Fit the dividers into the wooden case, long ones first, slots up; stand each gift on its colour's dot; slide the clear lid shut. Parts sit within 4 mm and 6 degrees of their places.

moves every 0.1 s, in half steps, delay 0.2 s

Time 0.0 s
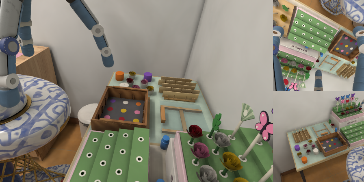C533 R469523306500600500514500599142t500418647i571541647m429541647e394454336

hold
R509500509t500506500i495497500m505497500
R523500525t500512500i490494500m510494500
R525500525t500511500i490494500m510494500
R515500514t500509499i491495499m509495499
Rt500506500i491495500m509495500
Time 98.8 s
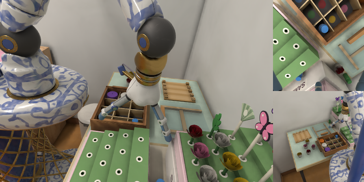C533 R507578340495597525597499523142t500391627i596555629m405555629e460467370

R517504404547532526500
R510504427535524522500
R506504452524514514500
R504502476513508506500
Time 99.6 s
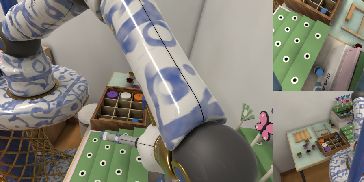C533 R511577316488575565598518497142t500391627i596555629m404555629e477496336

R498520500
R498540502
R500548500
R500542500
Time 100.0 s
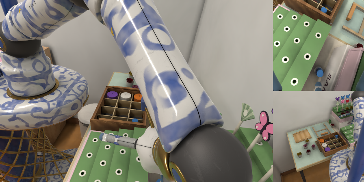C533 R511580316488575565598518497142t500391627i596555629m404555629e478496335

R499530506
R500518514e510504514
R500508522e509496520
R498502528
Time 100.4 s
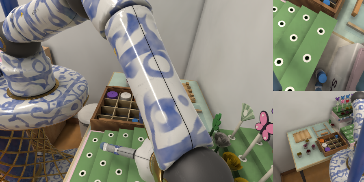C533 R511588317488575565598518497142t500391627i596555629m404555629e479500334

R495498530
R495498532
R497500534
R497500534
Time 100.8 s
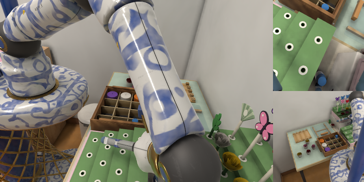C533 R511588323488575565598518497142t500391627i596555629m404555629e480498338

R495498532
R495498532
R497498532
R497500534
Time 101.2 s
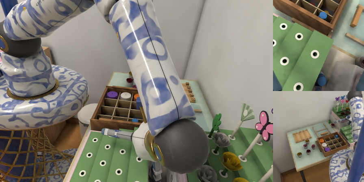C533 R510588330488575565598518497142t500391627i596555629m404555629e480494342

R500500540
R501500547
R504500553
R505498558
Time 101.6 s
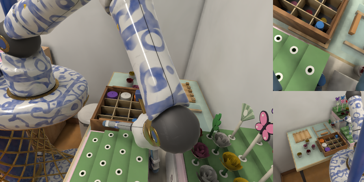C533 R509589336488575565598518497142t500391627i596555629m404555629e479491347

R503498555500500502500
R503498545e501488531
R502500527
R500500510
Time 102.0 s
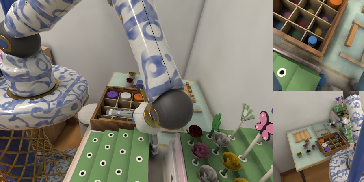C533 R510588349488575565598518497142t500391627i596555629m404555629e479487353

hold
hold
hold
R488500496
R478500497
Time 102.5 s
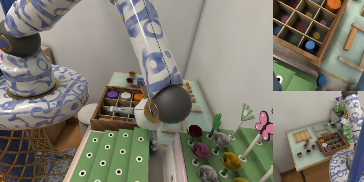C533 R510588352488575565598518497142t500391627i596555629m404555629e479486355

R481500503
R488500510
R499498518
R506500523
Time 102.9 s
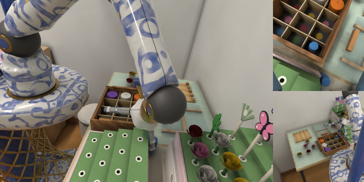C533 R508589351488575565598518498142t500391627i596555629m404556628e478485355

R512500526m501499501
R516500525
R517500523
R515500521
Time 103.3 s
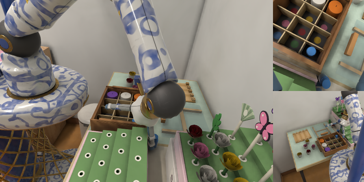C533 R509589356488575565598518498142t500391627i596555629m404555628e478484357

R508498513
hold
hold
hold
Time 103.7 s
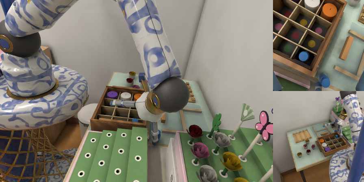C533 R511589360488575565598518497142t500391627i596555629m405555629e478484359

R497490495
R495480491
R495464493
R498454498
R500456500
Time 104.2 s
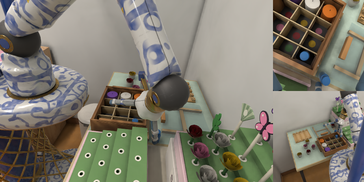C533 R511586359488575565598518497142t500391627i596555629m405555629e477483359

R500466500
R500480498
hold
hold
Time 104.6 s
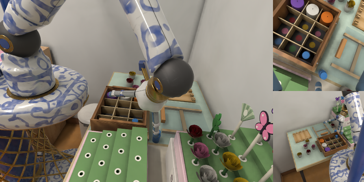C533 R511579359488575565598518497142t500391627i596555629m405555629e473478360

hold
R500498502482500497500
R499496504463500492500
R497496506449500490500e450452571
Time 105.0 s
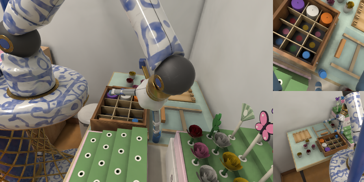C533 R511577358488575565598518497142t500391627i596555629m405555629e473478360

R499496506445500489500
R501496506441498491500
R499496506441498491500
R499498504451500492500
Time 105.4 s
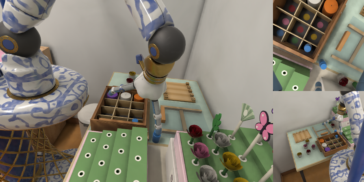C533 R511577359493592538599510492142t500391627i596555629m405555629e464469372

R499498504463500492500
R500500502478500497500
hold
R500500500498500500500
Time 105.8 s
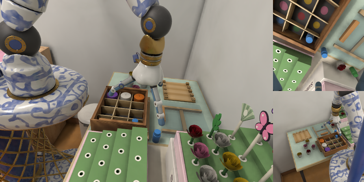C533 R511577358500600504600501491142t500391627i596555629m405555629e454464384

hold
hold
hold
hold
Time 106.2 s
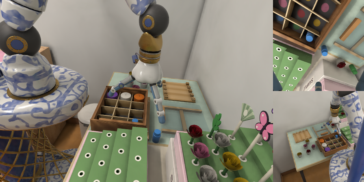C533 R511577359500600500600500491142t500391627i596555629m405555629e453464385

Rt500504503i497498503m503498503
Rt500512510i489494509m511494509
Rt500521516i481489515m519489515
Rt500523516i479488515m521488515
Rt500517510
Rt500508504i491495505
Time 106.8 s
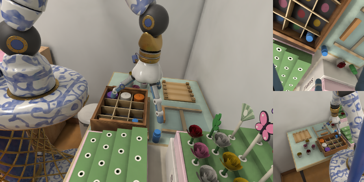C533 R511577359500600500600500491142t500402637i587550637m414550637e453464385

hold
hold
R500474500t500503500i497498500m503498500
R500444498t500508500i492496500m508496500
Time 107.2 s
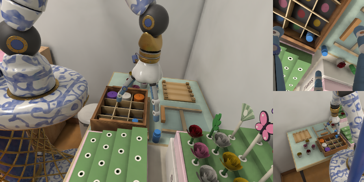C533 R511577359500600500600500491142t500418646i572541646m428541646e453464385

R500416498t500511500i490494500m510494500
R499404492t500510500i490494500m510495500
R498414463500506500500t500508500i490494500m509495500
R495436430500510502500t500506500i490495500m509495500
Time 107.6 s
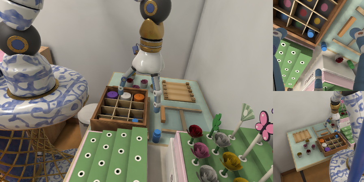C533 R511567358500600500600499491132t500426647i564537647m436537647e447460384

R493466404500514502500t500505500i490495500m509494500
R491488393500514500500t500506500i490495500m509494500e531510485
R491500391500516500500t500507500i490494500m509495500
R493500394500518500500t500508500i490494500m510495500
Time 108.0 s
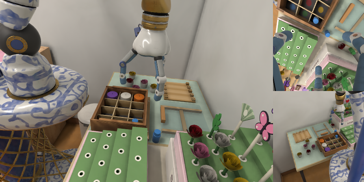C533 R509553346500600500599500484108t500435647i552530647m447531647e443458379

R503500407498528500500t500508500i490494500m510495500
R515500433498538500500t500509500i490494500m510494500
R533502497498546500500t500509500i490494500m510494500
R546502556498550500500t500508500i489494500m511494500
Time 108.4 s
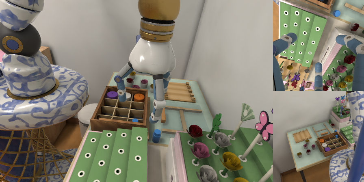C533 R508553324500600501595500470084t500444647i540523647m458524647e452462374

R552500591498550500500t500511500i489494500m511494500
R550506595500546500500t500512500i491494500m511494500
R540526577500538500500t500512500i495497500m505497500
R530544555500528498500t500513500i497498500m504497500e525520534
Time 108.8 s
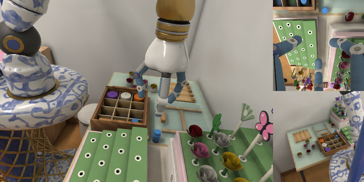C533 R517553331500600500579500439058t500455647i528516647m470517647e457465379

R515560531500516498500t500502499i497498499m503498499e527522522
R504570511t500504498i493496497m508495497e529522511
R500574502t500505500i499500500m501499500
R500574500t500504500i498499499m502499499
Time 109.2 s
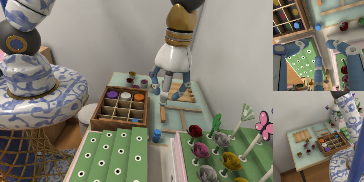C533 R524561344500600499564500423039t500469647i522513647m477513647e462469387

R500574500t500505499i496497498m505497498
R498572500t500502501i502501501m498501501
R498562500t500501501
R498548500
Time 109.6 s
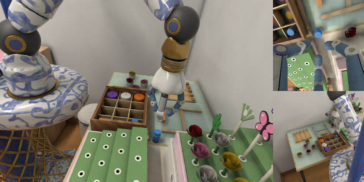C533 R524577344500600500564500423030t500473646i518511645m481511645e468474387

R500526500
R500508500i501501500
hold
hold
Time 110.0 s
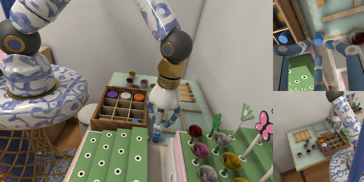C533 R524588344500600500564500423034t500474647i521512647m479512647e473478386

hold
R500516502
R500532502t500503500i498498500m503498500
R500536502t500506500i496497500m505497500
R500530500
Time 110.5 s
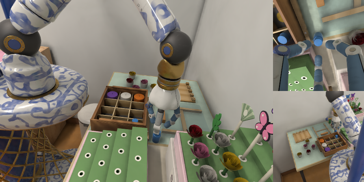C533 R524589344500600500564500423035t500474647i522513647m478512647e473479386

R498518500t500506500i495498500m505497500
R500506500t500506500i495498500m505497500
Rt500506500i495498500m505497500
Rt500503500i495497500m505497500
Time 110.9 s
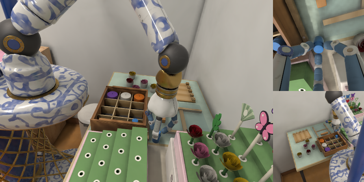C533 R524595344500600500564500423024t500481647i518510647m483510647e476481385

Rt500503498i496497498m505497497
Rt500506496i492495495m509495494
R500496500t500510495i489493493m512493492
R500480500t500509496e493496507
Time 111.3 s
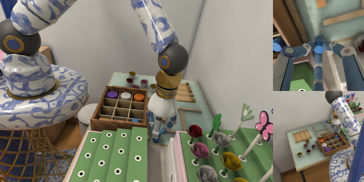C533 R524595344500600500564500423018t500483647i515509648m485508648e476481385

R500462500m511494494e485486508
R500446500e479478507
R498436500
R489434502500506502500
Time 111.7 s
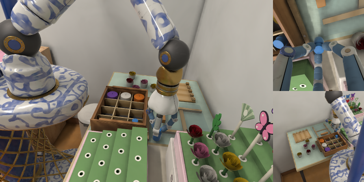C533 R524591345500600500564500423016t500484646i515509646m486507646e474480386

R472438508500512502500
R443446515495524503500
R416458521493536505500
R403474527491542505500
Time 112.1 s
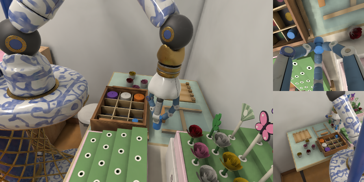C533 R521578345500600500561500421016t500484646i515509646m486507646e467473388

R396488528491544505500e422466532
R394498528491544505500e422472530
R396504528489544504500
R405510525491540503500
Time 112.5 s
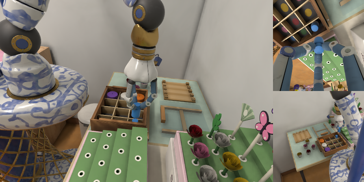C533 R502572350497600495536496407016t500484646i515509646m486507646e450464394

R420516522491534503500
R443526515493524503500
R466528509496516501500
R485518504
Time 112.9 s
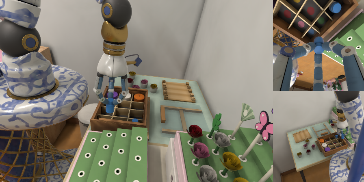C533 R482574355494599490509491401016t500484646i515509646m486507646e436460398

Rm511495495
hold
R500500500
hold
